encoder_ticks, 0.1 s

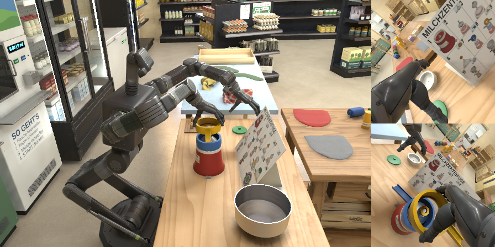R joints 136 29 -100 118 -93 66 -113, 438 -4 253, 0 -1 -100, 90 44 0, 96, tips 14 -21 119, 22 114 120, 4 112 123, -12 108 121, -28 101 104. L joints 123 58 -108 100 80 -59 38, 585 289 176, -1 0 -100, -99 13 1, 96, tips 15 30 113, 21 -123 113, 4 -124 113, -13 -125 110, -29 -120 89. Torso joints 173. Base. Camera 678 -1235 922, -24 85 -47, 97 25 -4
3594,2375,914,3389,994,2802,767,96,14,-21,119,22,114,120,4,112,123,-12,108,121,-28,101,104,3451,2711,815,3182,2962,1374,2481,96,15,30,113,21,-123,113,4,-124,113,-13,-125,110,-29,-120,89,173,0,0,2048

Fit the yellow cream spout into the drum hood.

3571,2362,897,3406,946,2786,808,96,12,-14,121,20,104,124,4,107,124,-11,104,122,-28,103,103,3415,2679,794,3064,2996,1440,2389,96,15,30,112,21,-124,112,4,-125,114,-13,-125,110,-29,-120,89,174,0,0,2048
